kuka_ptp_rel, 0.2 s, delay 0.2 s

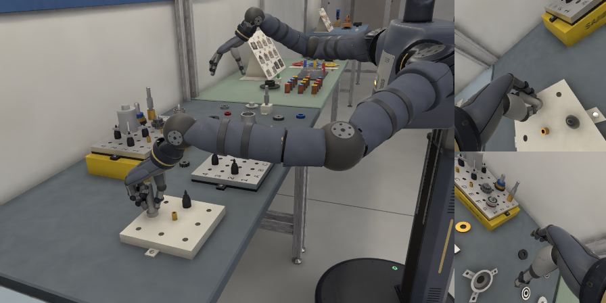R joints 76 52 -52 97 61 -87 34, 610 -300 221, 0 0 -100, 100 0 0, 96, tips 15 -12 123, 21 106 124, 4 106 125, -13 107 122, -28 104 102. L joints 66 43 -54 56 67 -59 -5, 716 387 55, 0 0 -100, -98 18 0, 11, tips 15 -33 124, 24 -59 126, 6 -58 125, -10 -40 62, -21 -39 56. Torso joints 678. Base. Camera 425 1098 504, 13 -91 -40, -99 -12 -4

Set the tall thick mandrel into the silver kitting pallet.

R: PTP_REL {A1 -0.02, A2 0.07, A3 0.03, A4 0.08, A5 0.03, A6 0.01, A7 0.02}
L: PTP_REL {A1 0.42, A2 0.23, A3 0.11, A4 0.50, A5 -0.06, A6 -0.67, A7 0.29}
L: GRIP(0.0)
L: SET_ring({ring_x 0.1, ring_y 0.0, ring_z -1.8})
L: SET_little({little_x -0.7, little_y 0.9, little_z -1.0})
